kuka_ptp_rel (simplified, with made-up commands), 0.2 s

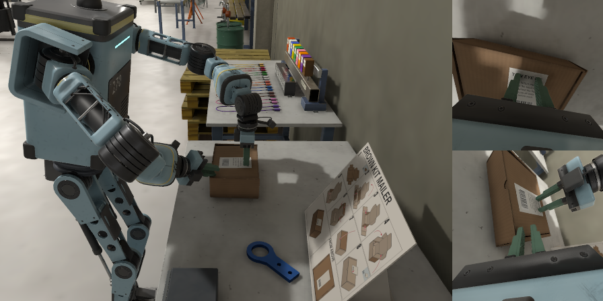R joints 78 47 -125 121 -38 -48 39, 394 -108 97, 72 55 -42, 52 -2 85, 14. L joints 87 0 -101 59 84 -74 59, 506 -18 92, 0 0 -100, -4 -100 0, 30. Torso joints 507. Base. Camera 445 -1153 725, -1 88 -47, 100 1 1

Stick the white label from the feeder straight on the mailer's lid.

R: GRIP(14.2)
L: PTP_REL {A1 -0.01, A2 -0.03, A3 0.01, A4 -0.07, A5 0.01, A6 -0.01, A7 -0.04}
